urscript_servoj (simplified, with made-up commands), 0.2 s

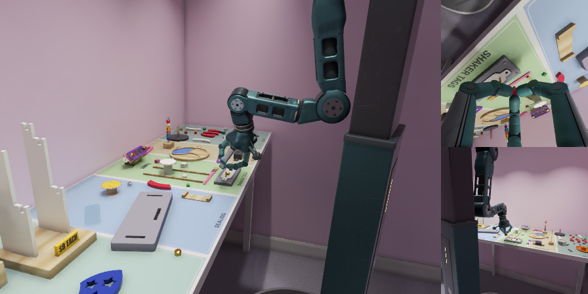R joints -22 -19 116 -16 -108 -18, 313 56 62, 45 13 -88, 65 63 43, 7, tips 0 -12 136, 10 6 136, -10 6 136. Torso joints 797. Base. Camera -215 845 428, 54 -79 -30, -82 -58 3
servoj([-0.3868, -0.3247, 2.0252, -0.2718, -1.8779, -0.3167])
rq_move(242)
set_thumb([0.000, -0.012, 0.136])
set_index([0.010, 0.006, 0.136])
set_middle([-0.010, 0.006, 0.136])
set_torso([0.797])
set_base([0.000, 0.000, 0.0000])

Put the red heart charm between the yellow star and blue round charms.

servoj([-0.3573, -0.2706, 1.9629, -0.5664, -1.8531, -0.7163])
rq_move(255)
set_thumb([0.000, -0.008, 0.133])
set_index([0.005, 0.003, 0.132])
set_middle([-0.004, 0.003, 0.132])
set_base([0.000, 0.000, 0.0002])
